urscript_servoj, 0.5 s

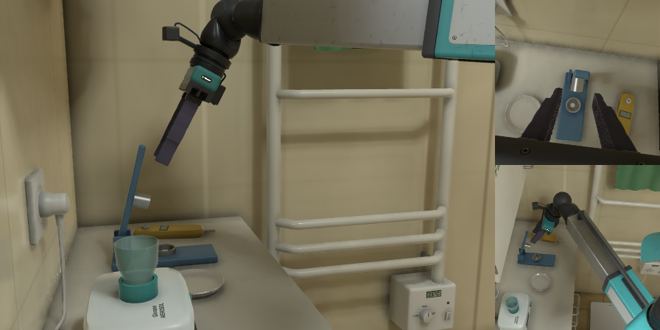R joints -78 95 253 23 -79 123, 117 846 201, -32 34 -88, 72 69 0, 48. Torso joints 671. Camera -536 272 331, 84 51 -17, 52 -85 0
servoj([-1.3697, 1.6568, 0.253, 0.4041, -1.3765, 2.1512])
rq_move(160)
set_torso([0.671])

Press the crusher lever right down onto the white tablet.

servoj([-1.4089, 1.6536, 0.276, 0.3958, -1.3572, 2.1861])
